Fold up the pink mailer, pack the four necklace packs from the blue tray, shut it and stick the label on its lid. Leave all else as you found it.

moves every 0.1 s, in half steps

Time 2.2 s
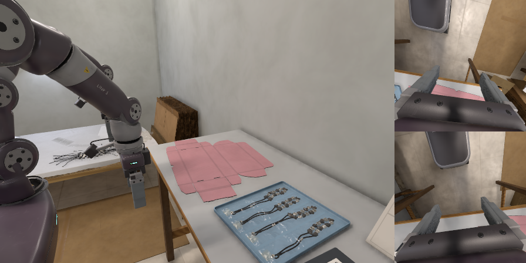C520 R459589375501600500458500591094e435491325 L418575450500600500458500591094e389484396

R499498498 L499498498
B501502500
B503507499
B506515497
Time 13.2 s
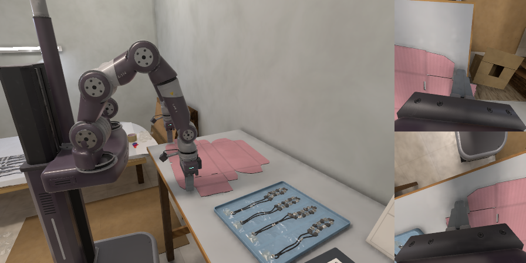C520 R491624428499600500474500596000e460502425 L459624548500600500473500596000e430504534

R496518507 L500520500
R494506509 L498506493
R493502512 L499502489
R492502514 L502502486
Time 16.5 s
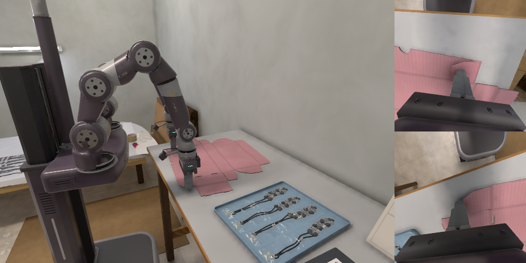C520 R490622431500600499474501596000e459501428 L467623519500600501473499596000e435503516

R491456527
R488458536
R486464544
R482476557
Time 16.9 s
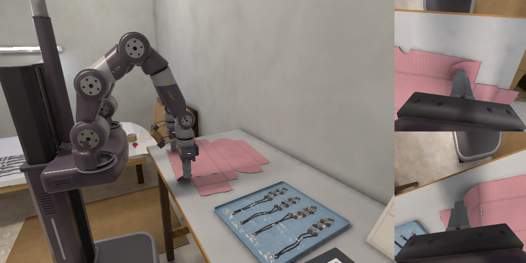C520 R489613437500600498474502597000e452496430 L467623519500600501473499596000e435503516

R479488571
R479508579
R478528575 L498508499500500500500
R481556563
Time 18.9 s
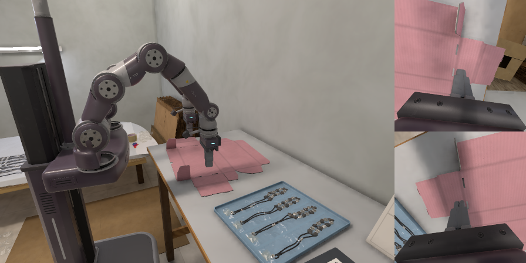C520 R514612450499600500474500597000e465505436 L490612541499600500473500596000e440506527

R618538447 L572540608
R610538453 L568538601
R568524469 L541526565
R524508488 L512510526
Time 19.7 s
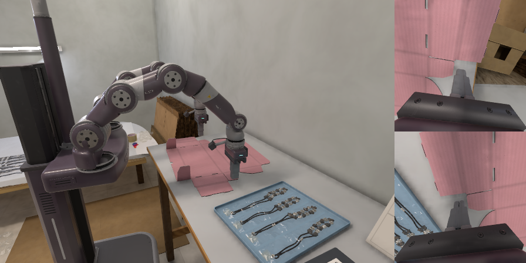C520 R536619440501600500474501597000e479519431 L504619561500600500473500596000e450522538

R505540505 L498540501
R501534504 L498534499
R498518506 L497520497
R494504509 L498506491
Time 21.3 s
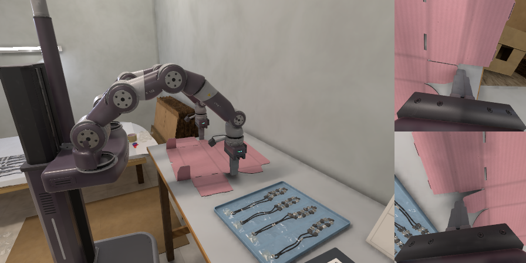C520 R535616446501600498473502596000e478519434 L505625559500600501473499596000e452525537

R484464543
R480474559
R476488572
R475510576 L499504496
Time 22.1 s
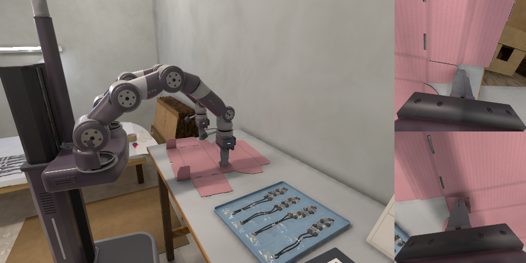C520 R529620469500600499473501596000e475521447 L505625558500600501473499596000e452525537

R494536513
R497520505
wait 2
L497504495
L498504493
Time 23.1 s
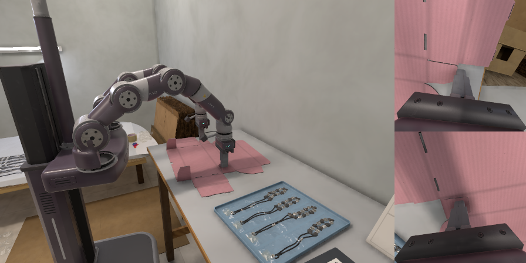C520 R529622470501600500473501596000e476524448 L505624558500600501473499596000e452525537

L502462484
L504458476
L506458469
L509464459
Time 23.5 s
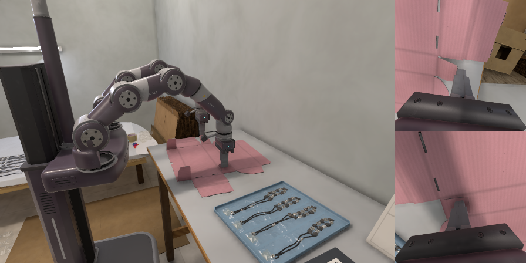C520 R529622470501600500473501596000e476524448 L506615554500600501473499596000e450519534

L513476445
L518488432
L519508429
L519524430
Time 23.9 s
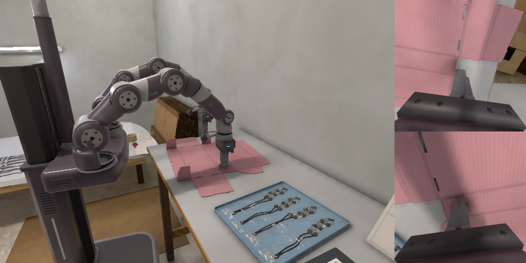C520 R529622470501600500473500596000e476524448 L510612541500600501473499596000e451517526

L513544443
L509552459
L502548476
L501536490
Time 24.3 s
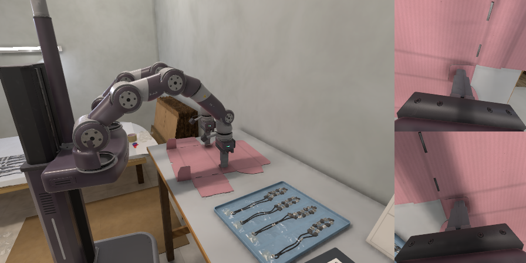C520 R529622470501600500473500596000e476524448 L512621531500600500473500596000e455522522

L499522498
R496506501 L498504501
R496486501 L497484503
R496462501 L497460503
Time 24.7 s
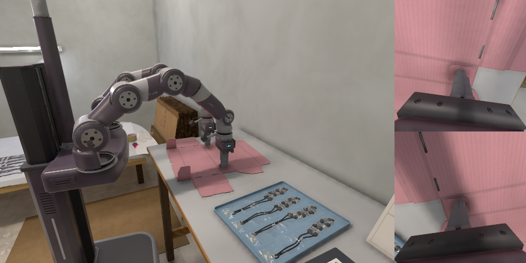C520 R529622470500600500473500596000e475523448 L513622531500600500473500596000e455523522

R496442501 L495442503
R490442497500504500500 L489442501500494500500
R467460491500530500500 L466462495500470500500
R443478482500558500500 L441480488500442500500
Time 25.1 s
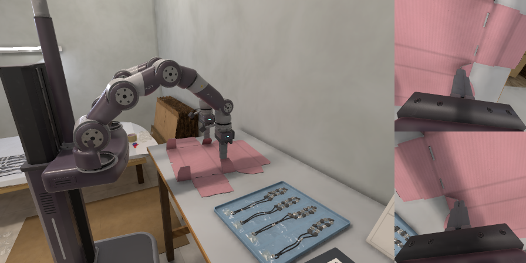C520 R526611469501600500482500598000e471515446 L510611531500600500464500593000e450515521

R429488479498570499500 L427490485500430500500
R427488478498572501500 L426490484500426500500
R433488478497572503500 L429488487501428504500
R438486477497574505500 L432486490500426506500
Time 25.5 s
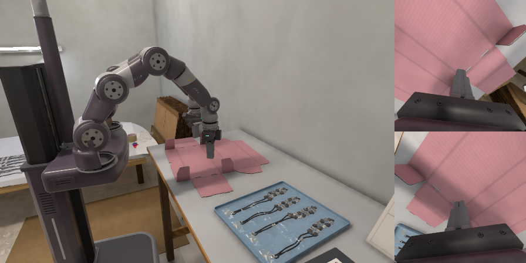C520 R512608465500600499534501594000e462505443 L495608527500600501422499562000e441505519

R442486476494574507500 L438486494502428509500
R443484474492574508533 L437486495501428511533
R441484472491572510500 L435484497501428513500
R435484466490570514500 L425484501502430515500
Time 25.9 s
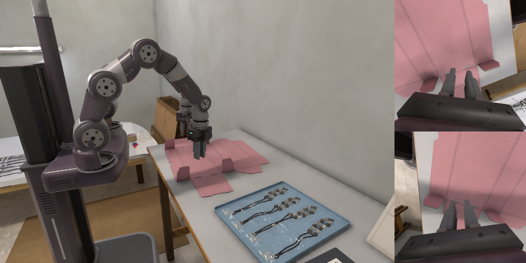C520 R500605459494600496577507563033e456499440 L482605526493600500401493513033e435500518

R416486444486566523500 L398488508501434525500
R401488428484558529500 L380490515499442533500
R432494451488534522500 L416494511498466524500
R472498482 L465498505499486512500
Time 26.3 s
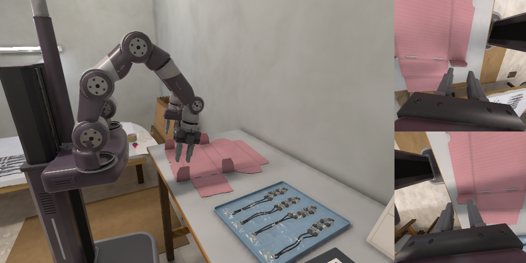C520 R483603447476597493593525527033e452495435 L462603527477597494406476475033e428496520

R496502499497502503500
hold
hold
R493514494500498500500 L490514491
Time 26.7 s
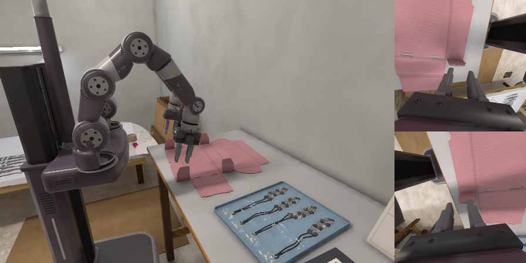C520 R483603447475596492593527526033e452496435 L461603527475596493407474473033e429496520

R490528489 L486528482500498500500
R494532492500498500500 L489532487
R497526497 L495528497
R498518501 L496518501
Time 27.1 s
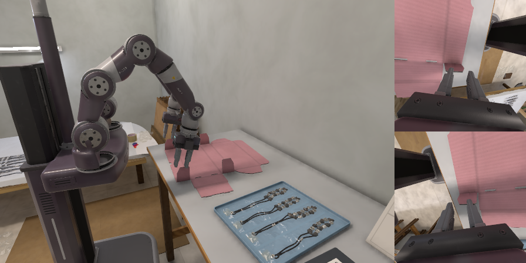C520 R482607445475597492593526527032e455497435 L460608525475597493407474472032e431498520

hold
hold
R509514506 L509514506499500502500
R520512510 L520514512
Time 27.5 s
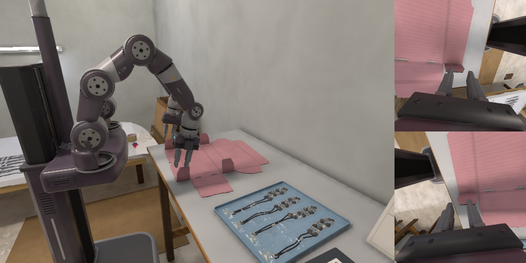C520 R483607445475597492593526527031e455498435 L461608525476597493407475472032e431498520

R530512512 L529516514
R534516513 L531518515
R532520513 L529520514
R528524512 L527524514
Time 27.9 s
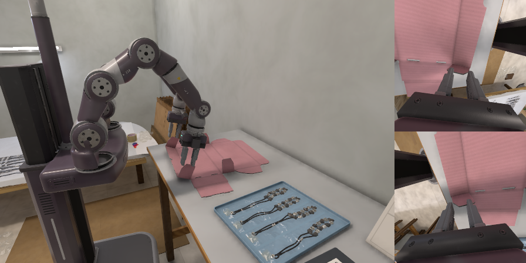C520 R490607447475597492593526527032e459500436 L467607527476597493407475473032e435501521

R524526511 L524526513
R520528510 L520526512
R519524507500500500500 L520522512501500498500
R523520508501500496500 L527522514502500492500
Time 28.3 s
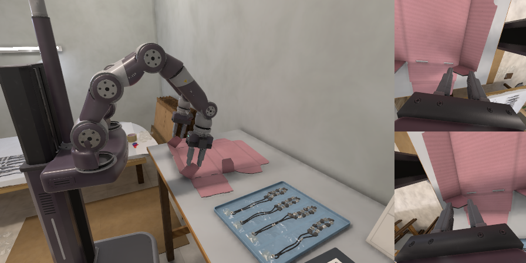C520 R496608449475597492593526527034e463504438 L473608528474596492408473472035e439504522

R526520511503500488500 L529522514504500486500
R524518511504500485500 L527520514507500483500
R519518507505500483500 L522520512507500481500
R515516506504500485500 L518518511505500481500
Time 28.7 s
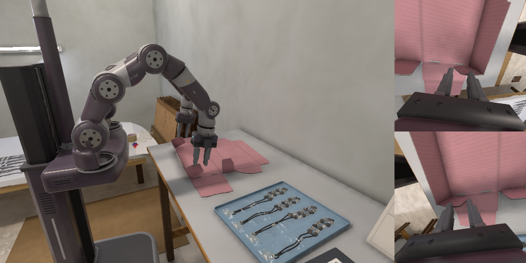C520 R502609451484599495595517528033e463504438 L479609531483598495406482472033e439504522

R513516506503500488500 L516516509504500485500
R513516506502500492500 L516518509
R513520506 L518522509
R513522506 L516524509501500496500
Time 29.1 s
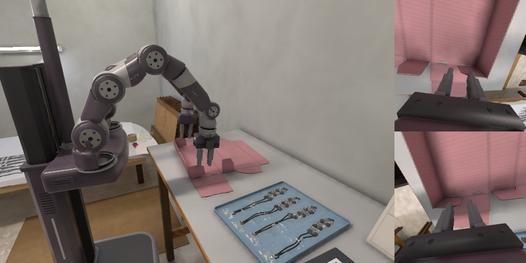C520 R506611452489599497595511528032e464505438 L483611532488599497405488472033e440505523

R503518503 L507518506
R494506500 L495506503
R476474496500498500500 L476474498500500500500
R471446494 L468446497
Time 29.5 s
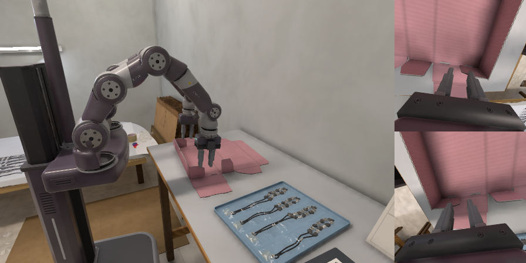C520 R506610452488599496595512528033e463505438 L483610532488599497405488472033e439505523

R505440505502500492500 L506442508503500490500
R553456518505500481500 L554458521505500481500
R588484528508500471500 L587484530510500472500
R601504531509500465500 L599502531511500466500
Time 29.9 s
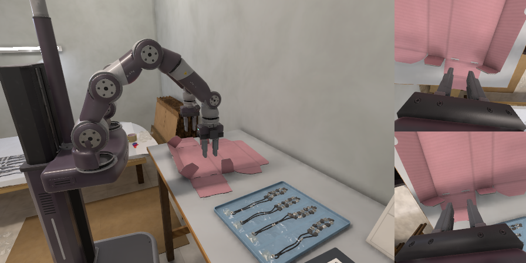C520 R515601455501600500596500529033e461501437 L492601535501600501404501471033e436501522

R603508534510500461500 L603508532510500461500
R594506529510500463500 L593506531510500463500
R559502520507500475500 L559504520507500475500
R519500507 L519502507
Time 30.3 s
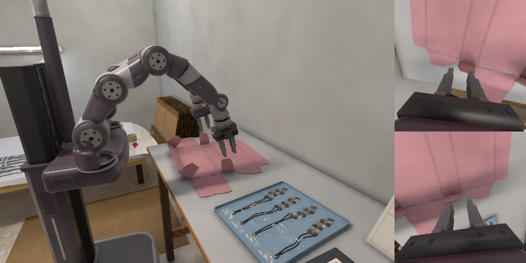C520 R534602460523597506593476528033e465506438 L511603541523597507407524472033e441505523

hold
hold
hold
hold
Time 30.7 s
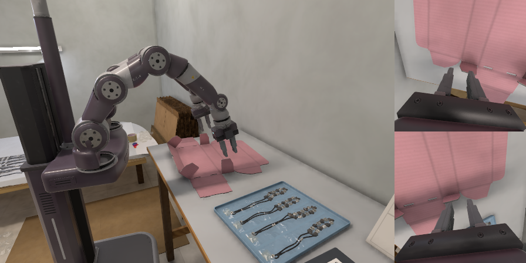C520 R534602460524597507593475528033e465505438 L511602541524597507407525472033e441505523

R497502503
R497502503 L497502503
R498502501
hold
hold
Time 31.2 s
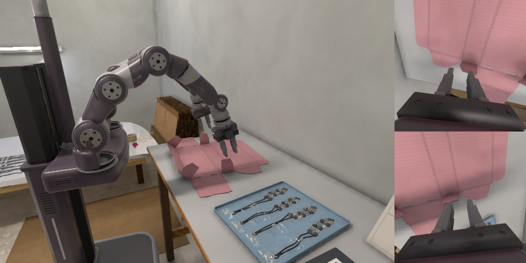C520 R534603460524597507593475528033e465506438 L511603541524597508407525472033e441506524

hold
R493516502500502500500 L497518503501502498500
R491532504 L496534507
R491536504500502500500 L497536505500502500500
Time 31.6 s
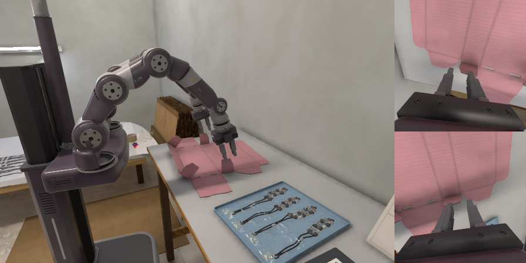C520 R533607461524597506593475527033e466507439 L511607542525597508407526473033e442507524

R495528503 L497528503
R496520501 L498522501
hold
hold
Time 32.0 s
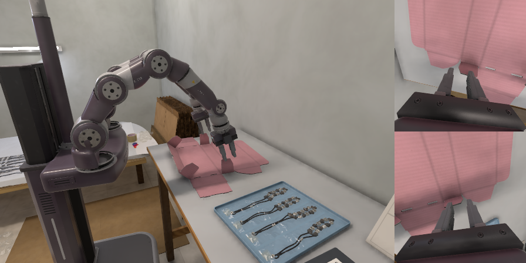C520 R533607461525597507593474526032e467508439 L511607542525597508407526473033e443508525

R485518496 L486520496
R473518493 L475518493
R461518490 L461520490
R454522486 L456522488
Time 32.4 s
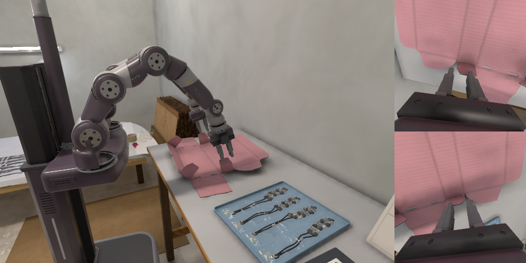C520 R530607460526596508593473526031e464506438 L508606541526596508407527474031e441506524

R454526486 L456526488
R460530487 L461532490
R461534490 L463536490
R465536491 L467540491
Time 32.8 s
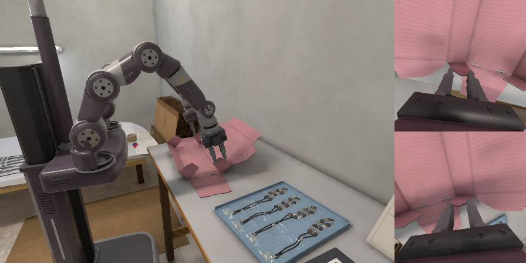C520 R522608458525596507593474526033e461503437 L500607538525596508407527474033e437503523

R469532492 L471536492499500504500
R473526493497502505500 L475530493498500506500
R462524494494516515500 L471524492495500511500
R455522496494532523500 L465520491493500519500
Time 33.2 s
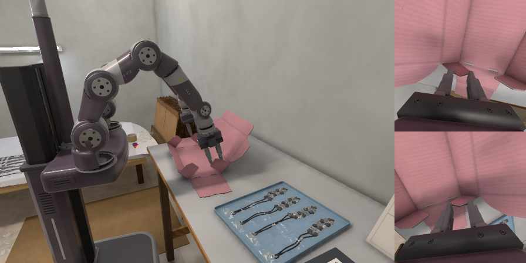C520 R517608457523597505595476519034e459502437 L495608537522597506406523473033e435502522

R457522497493540525500 L469500492495500519500
R465522499496540524500 L475478491495500517500
R467524499497540518500 L457466484494500523500
R469526500499540512500 L428472476492500531513
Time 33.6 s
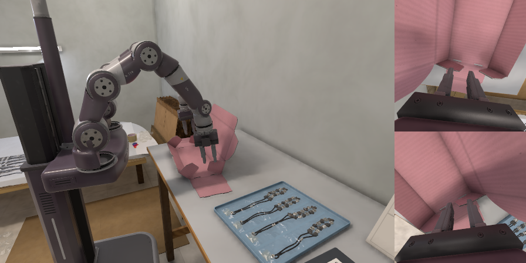C520 R512609457513599499599487491033e458502439 L487604534507600503404507473033e433499521

R469528498498540508500 L412492474491500535500
R475530500498536506500 L417508476489500532500
R484524500498522506500 L446510485492500523500
R492520500
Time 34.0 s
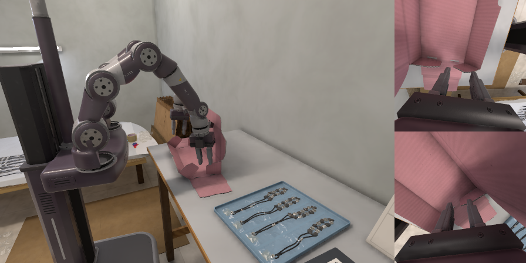C520 R508611457511599497595488472032e458503440 L473604530489599497404488473046e431498520

hold
hold
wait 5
L500504500
hold
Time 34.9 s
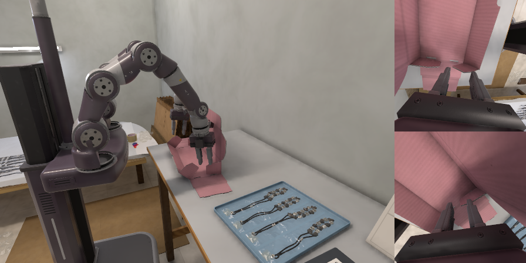C520 R508611457511599497595488471032e458503440 L473604529488599497405488473046e432498520

L499502502
hold
L499504502
L498520499
L498534499500498500500
R498516499 L505530503
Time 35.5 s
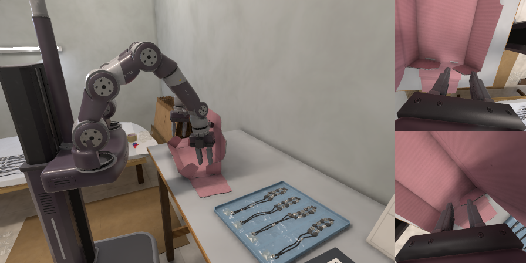C520 R508611457511599497595488471032e458503440 L473608529488599497405488472046e433500521

L516520509
L524522511501500496500
L528522512502500492500
R498516499499502504500 L524520511503500490500
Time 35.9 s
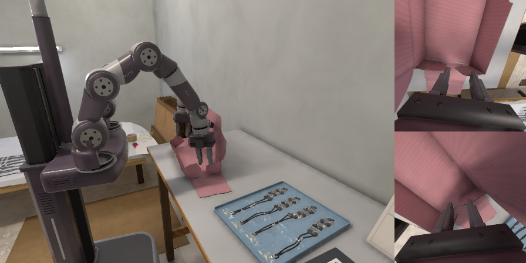C520 R508611457511599497595488472032e458503441 L479608531489599497405489472046e436502522

L520518510503500488500
L516518509504500486500
L516518509506500487500
L514522508505500491500
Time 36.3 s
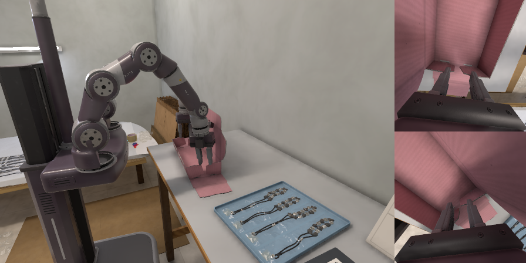C520 R508612457511599497595488471032e458503440 L483610532497600499404497472046e437503522

L512526507502500494489
L507522504
L501516502501500496500
hold
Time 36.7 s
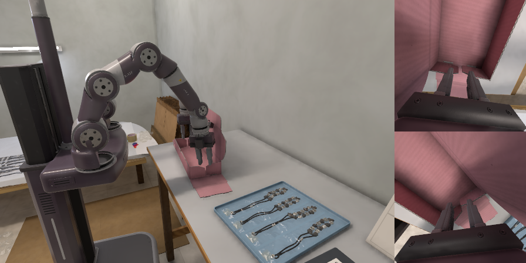C520 R508612457511599497595488471033e458503441 L485611533499600500404499472034e438504522

hold
R498494493
R497474481499498504526
R499466448500478506500
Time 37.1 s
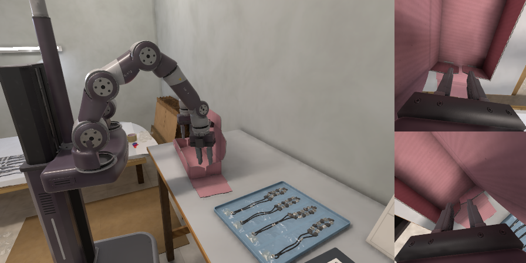C520 R508609455510599497595489472033e457501439 L485611533500600500404500471034e437503522

R503472418500460508500
R515496407500454508500
R523518407498454508500
R528538410498456508500
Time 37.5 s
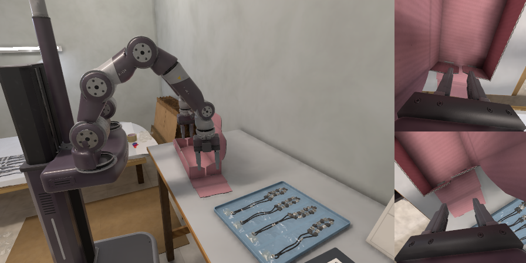C520 R511608436505600499600495502058e459500428 L485611533500600501404500471034e437503522

R530550411498456506500
R532556413498458506500
R528552419498462506500
R518534449498476501500
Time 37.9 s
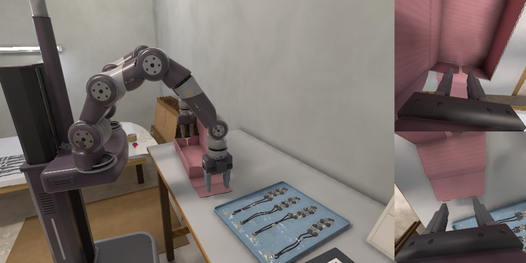C520 R517618418499600500594501533058e470508419 L485611533500600501404500471034e437503522

R505514483
hold
hold
R499500502500500500500
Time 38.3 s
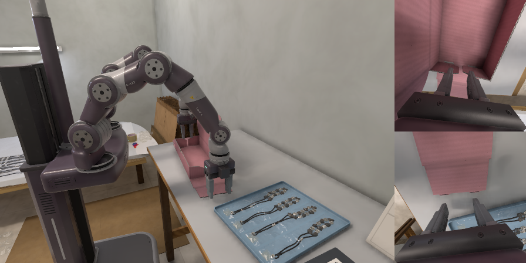C520 R518620415500600499593500536058e471510418 L485611533500600501404501472034e437503522

hold
R497510503499500502500
R495526505497500505500
R495532505496500507500
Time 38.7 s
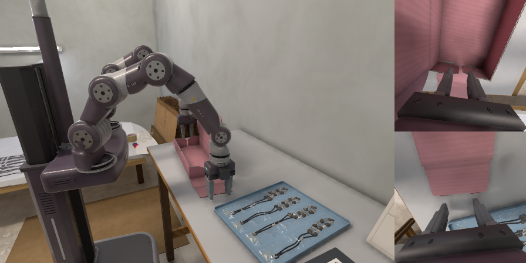C520 R518622415498600499593502536058e472511418 L485611533500600501404501472034e437503522

R497522505498500506500
R498510508499498504500
R495506511
R494506515
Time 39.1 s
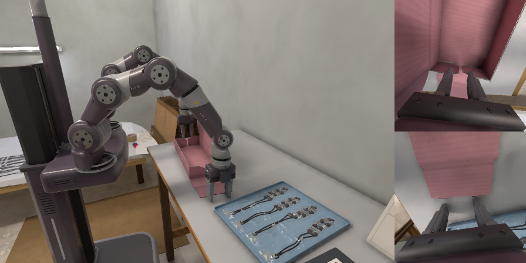C520 R518624416495600498593505536058e474514419 L485611533501600501404501471034e437503522

R493506517
R492506514
hold
R493506511
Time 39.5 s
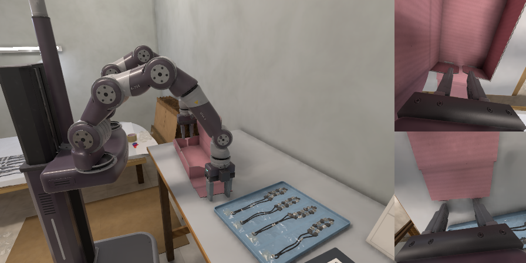C520 R517624417496600497593505536058e474513420 L485611533500600501404501471034e437503522

R493506511501496502500
hold
hold
R494502509504498493500
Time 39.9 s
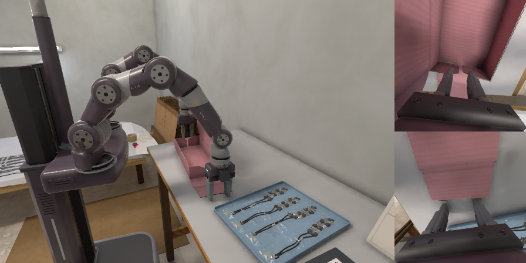C520 R517625417496600497593505536058e473513420 L485611533501600501404501471034e437503522

R494500507506500485500
R494496507507500481500
R494494507507500483500
R495496511505510489500
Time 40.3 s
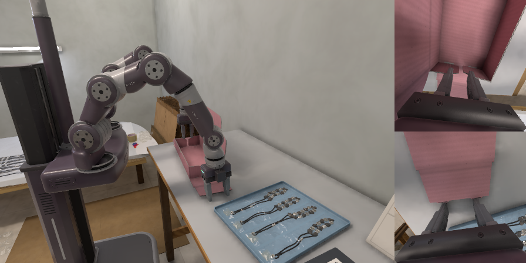C520 R517624418508600501593492535058e470510419 L486611533501600501404501472034e437503522

R494498513505522497500
R495498511504524501500
R496496507504520501500
R496486507502514501500
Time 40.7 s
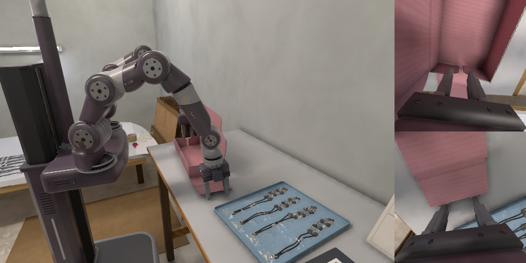C520 R517624418510599502597490520058e469509419 L486611533501600501404501471034e437503522

R497474512501512502504
R496464515501510504500
R495458519500506508504
R495454526500502508500
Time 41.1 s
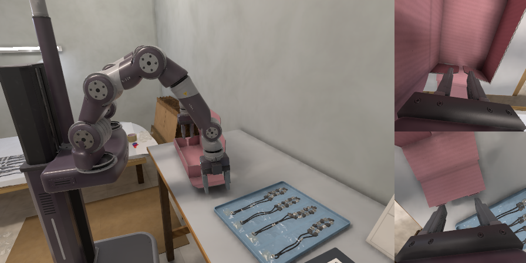C520 R516617420507600501599493515067e466505420 L486611533501600501404501471034e437503522

R493450533499500504504
R492450539500500500500
R490450545503500497503
R487452550503500495500
